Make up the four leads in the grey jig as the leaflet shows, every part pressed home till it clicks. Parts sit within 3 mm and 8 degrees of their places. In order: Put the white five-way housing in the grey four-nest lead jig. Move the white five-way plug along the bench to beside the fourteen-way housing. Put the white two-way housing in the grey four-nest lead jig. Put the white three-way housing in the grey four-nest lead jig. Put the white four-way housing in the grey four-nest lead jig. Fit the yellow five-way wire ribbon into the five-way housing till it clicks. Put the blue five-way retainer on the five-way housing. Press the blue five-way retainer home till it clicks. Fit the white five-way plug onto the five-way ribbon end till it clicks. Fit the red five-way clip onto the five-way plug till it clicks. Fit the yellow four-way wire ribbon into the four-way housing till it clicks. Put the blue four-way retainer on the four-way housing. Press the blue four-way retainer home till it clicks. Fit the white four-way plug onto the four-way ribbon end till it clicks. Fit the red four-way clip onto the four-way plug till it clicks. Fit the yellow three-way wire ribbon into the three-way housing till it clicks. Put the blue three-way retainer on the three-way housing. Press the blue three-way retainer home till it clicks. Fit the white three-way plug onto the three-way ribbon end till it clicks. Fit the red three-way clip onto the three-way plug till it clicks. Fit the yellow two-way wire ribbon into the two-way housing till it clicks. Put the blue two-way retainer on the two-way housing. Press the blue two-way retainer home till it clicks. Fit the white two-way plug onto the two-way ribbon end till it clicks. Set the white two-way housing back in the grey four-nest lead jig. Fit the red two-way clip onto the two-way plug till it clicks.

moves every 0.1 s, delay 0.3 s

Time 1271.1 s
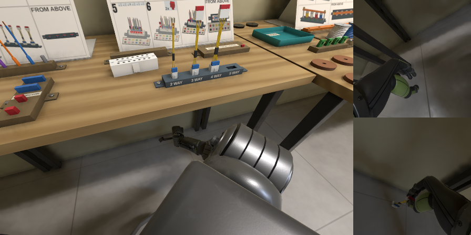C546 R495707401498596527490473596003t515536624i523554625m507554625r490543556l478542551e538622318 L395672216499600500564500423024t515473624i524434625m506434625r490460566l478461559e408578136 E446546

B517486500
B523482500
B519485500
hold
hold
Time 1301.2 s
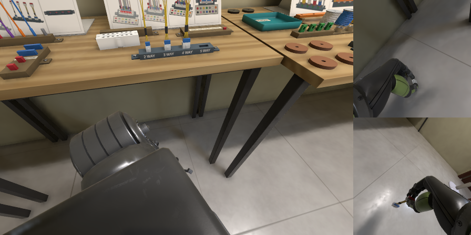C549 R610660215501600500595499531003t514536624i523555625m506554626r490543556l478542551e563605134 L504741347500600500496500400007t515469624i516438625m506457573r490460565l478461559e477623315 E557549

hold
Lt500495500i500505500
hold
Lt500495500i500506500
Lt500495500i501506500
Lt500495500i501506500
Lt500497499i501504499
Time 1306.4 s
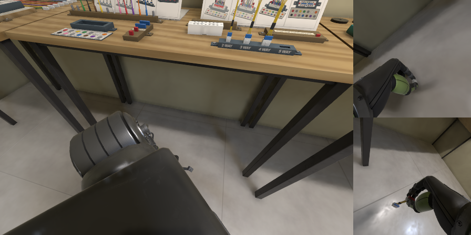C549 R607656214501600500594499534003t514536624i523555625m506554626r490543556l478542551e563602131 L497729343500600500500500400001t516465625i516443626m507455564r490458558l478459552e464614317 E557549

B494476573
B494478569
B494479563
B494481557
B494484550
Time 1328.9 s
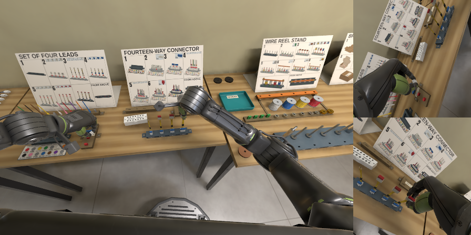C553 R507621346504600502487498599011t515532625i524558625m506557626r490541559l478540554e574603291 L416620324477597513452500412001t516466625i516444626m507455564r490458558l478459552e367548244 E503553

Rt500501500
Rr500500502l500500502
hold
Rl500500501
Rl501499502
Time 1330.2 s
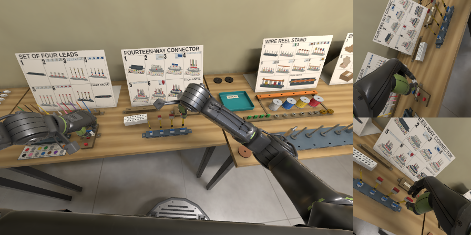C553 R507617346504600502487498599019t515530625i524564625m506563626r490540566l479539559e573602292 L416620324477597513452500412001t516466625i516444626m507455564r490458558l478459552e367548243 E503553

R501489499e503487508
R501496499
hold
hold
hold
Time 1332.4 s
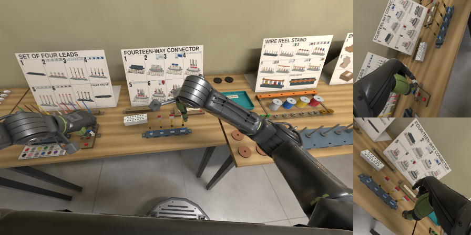C553 R504608338513599508466497594041t515508624i515586625m506544574r490540566l479539559e575594297 L416620324477597513452501412001t516466625i516444626m507455564r490458558l478459552e367548243 E503553

R492503481504484493500t500508500i500489500
R491505482505484493500t500507500i500495500
R489507484507484493500t500503500i500496500
R487509487508485494500t500499500
R487511489509485494500t501504499i501493499m500500499r500500499l500500499
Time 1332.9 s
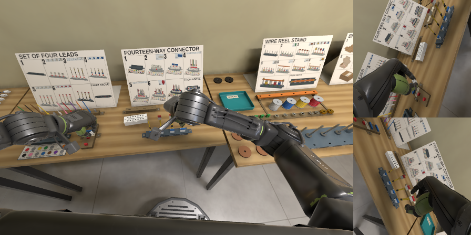C553 R500609328521596519440497580018t515523624i515569626m506544574r490540566l479539559e576593298 L416620324477597513452500412001t516466625i516444626m507455564r490458558l478459552e367548244 E503553

R486513491510485495500t501500500i500499500m500499500r500500501l500499500e498499501
R486514492510486495500t500502500m500500501
R486515493510486495500m500500501l500500501
R486515493511486495500
R487515493511486495500
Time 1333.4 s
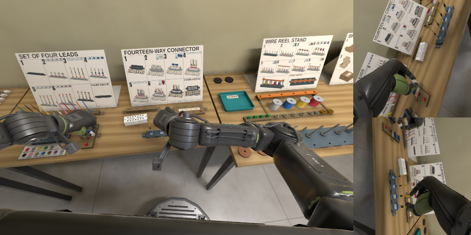C553 R492615323524587543418494557011t515527624i516564625m506543574r490540566l479539559e574593298 L416620324477597513452500412001t516466625i516444626m507455564r490458558l478459552e367548244 E503553

R486515493511486495500
R486515494511486495500
R487515494511486495500
R487516495511486495500
R487517497511486496500
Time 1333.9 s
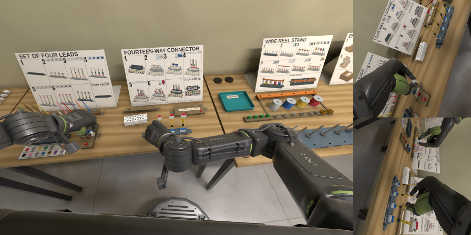C553 R484623320518573566405495532011t515528624i515565626m506543575r490540567l479539560e572594298 L416620324477597513452501412001t516466625i516444626m507455564r490458558l478459552e367548244 E503553

R487519500512486497500e498500500
R489522504513487497500
R490524508513488498500
R491525511512489500500
R493523514511491501500
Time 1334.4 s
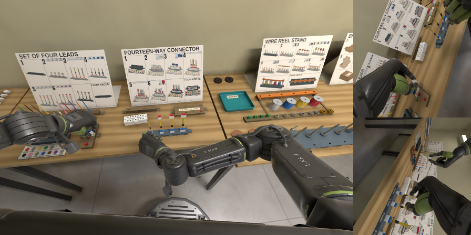C553 R476631320506557582400498508011t515528624i515565626m506543575r490540567l479539560e571595298 L416620324477597513452501412001t516466625i516444626m507455564r490458558l478459552e367548244 E503553

R496519515508493500500
R497514515505495500500
R497509515e496499502
R499505513e496498503
R500501508e498499502
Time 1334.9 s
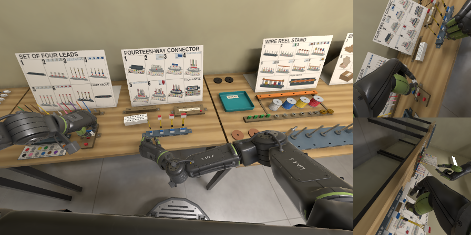C553 R471643327491538592400501490011t515528624i515565626m506543575r490540567l479539560e571599295 L416620324477597513452500412001t516466625i516444626m507455564r490458558l478459552e367548244 E503553

Re499499501
hold
hold
hold
hold
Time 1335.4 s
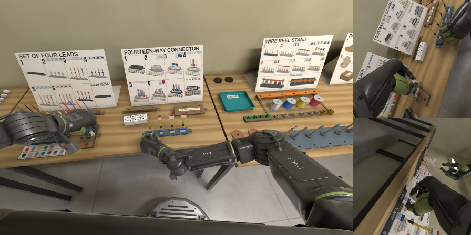C553 R470646332489537592401501488011t515528624i515565626m506543575r490540567l479539560e570598295 L416620324477597513452501412001t516466625i516444626m507455564r490458558l478459552e367547243 E503553

hold
R500501502
R500502506500500501500
R500503507
R499503507
R499502507
R499501506
R500501503
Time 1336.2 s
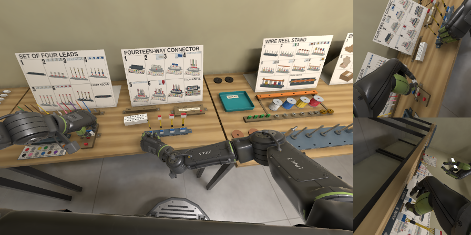C553 R469647335489537592401500488011t515528624i515565626m506543575r490540567l479539560e570599295 L416620324477597513452500412001t516466625i516444626m507455564r490458558l478459552e367548244 E503553

hold
hold
hold
hold
Rt500505500i500494500
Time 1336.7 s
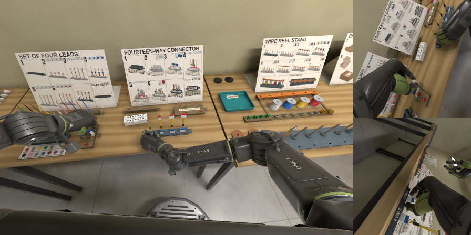C553 R468649337489537592401500488011t515528624i515565626m506543575r490540567l479539560e568599295 L416620324477597513452501412001t516466625i516444626m507455564r490458558l478459552e367548244 E503553

hold
R502499500t500505500i501494500
Rt500504500i501494500
Rt500504500i501494500
Rt500501500i500497499
Rt501504498i501493497m500500499r500500499l500500499
R501499499t501509497i502490496m500500497r500500497l500500497
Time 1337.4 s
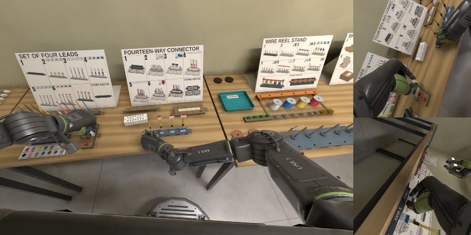C553 R469649338489537592401500488002t515534625i516559626m506543575r490540567l479539560e569599295 L416620324477597513452501412001t516466625i516444626m507455564r490458558l478459552e367548244 E503553

Rt501512496i502487495l501500497
Ri502488496m500500497r500500497
Rm500500497r500500497l501501497
Rm500500497
Rm500500497r500500497l500500498
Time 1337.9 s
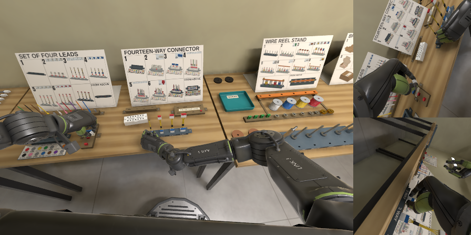C553 R469649338489537592401500488001t516535624i516557626m506544572r490540564l479539558e569599295 L416620324477597513452500412001t516466625i516444626m507455564r490458558l478459552e367548244 E503553

Rm500500497r500500497l500500498
hold
Rm500500497r499501497l500501498
hold
Rt501510497m500500497l500501498
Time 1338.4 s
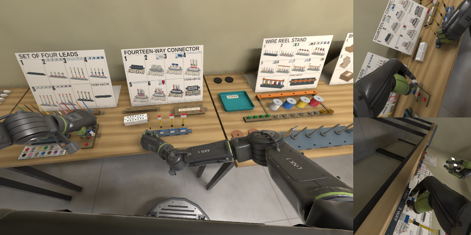C553 R469649337489537592401500488001t515535624i516558626m506544568r491540560l479540554e569599295 L416620324477597513452501412001t516466625i516444626m507455564r490458558l478459552e367548244 E503553

hold
Rm500501498r500501499l500501499
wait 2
R501496499r500502499
R501493499
R501491499
R501491499
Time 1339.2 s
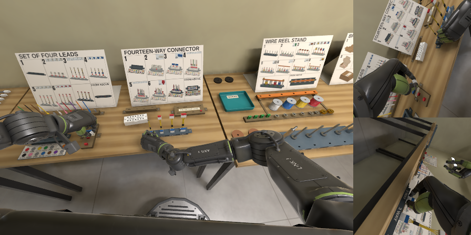C553 R469649337489537592401500488001t515535624i516557626m506545563r490542556l478542551e569599295 L416620324477597513452500412001t516466625i516444626m507455564r490458558l478459552e367548244 E503553

R501492497 Lt500490497
R501492493
R502493488e501497502
R502495485e501498501
R502496484
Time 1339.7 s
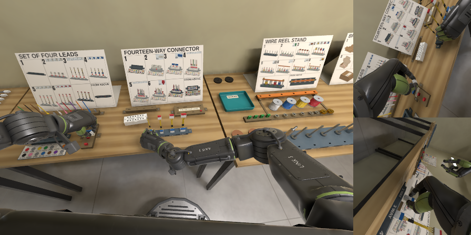C553 R469645337489537592401500488001t515535624i516557626m506545563r490543556l478542551e570598296 L416620324477597513452500412001t515465625i516444626m507455564r490458558l478459552e367548244 E503553

R503497484
R503497485
R502497486
R502497491
hold
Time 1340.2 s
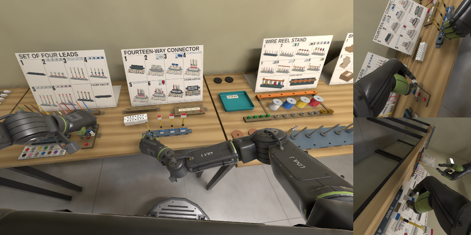C553 R470643329489537592401500488001t515535624i516557626m506545563r490543556l478542551e571598296 L416620324477597513452501412001t515465625i516444626m507455564r490458558l478459552e367548244 E503553

hold
hold
hold
R514497500
R528495501499500500500e525490500
R536494502498500500500e533486499
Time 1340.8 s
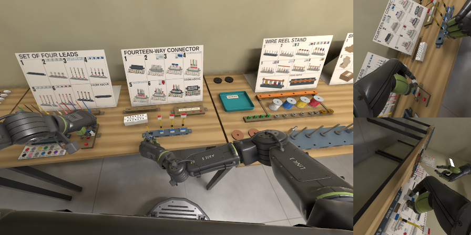C553 R470642326489537592401500488001t515535624i516557626m506545563r490543556l478542551e572599295 L416620324477597513452500412001t515465625i516444626m507455564r490458558l478459552e367548244 E503553

R538494501498500500500e535485496
R538494501498500500500
R538494502498500500500
R539494503498500500500
R539494502498500500500e534482487
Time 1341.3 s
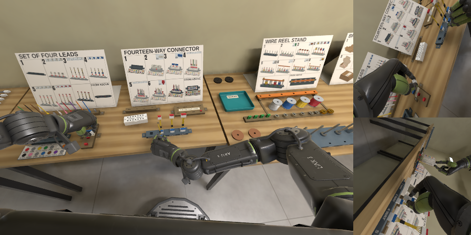C553 R486640327489539591401500488001t515535624i516557626m506545563r490543556l478542551e589592293 L416620324477597513452501412001t515465625i516444626m507455564r490458558l478459552e367548244 E503553

R538494502498500500500e532481486 Lt502491498i501509497
R538494502498500500500e532482483
R539494502498500500500e532481480
R539492503497499499500
R537489506496498499500
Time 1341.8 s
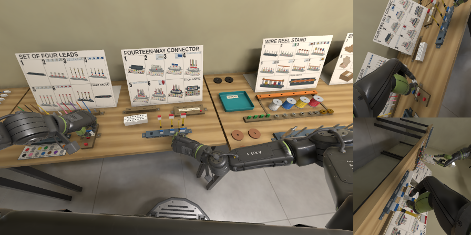C553 R504638329489543590401499488001t515535624i516557626m506545563r490543556l478542551e604585287 L416620324477597513452501412001t515465625i516444626m507455564r490458558l478459552e367548244 E503553

R536487509495498499500
R535485511494497499500
R534483512493496499500
R534482513492496498500
R533482513492496498500
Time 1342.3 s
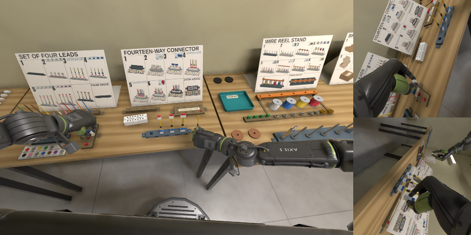C553 R525634332487549586401500485001t515535624i516557626m506545563r490543556l478542551e619572276 L416620324477597513452501412001t516465625i516444626m507455564r490458558l478459552e367548244 E503553

R532481514492496498500
R532481514492496498500
R533481514492496498500
R533482513492495499500e503482493
R532482513492495499500e501491496
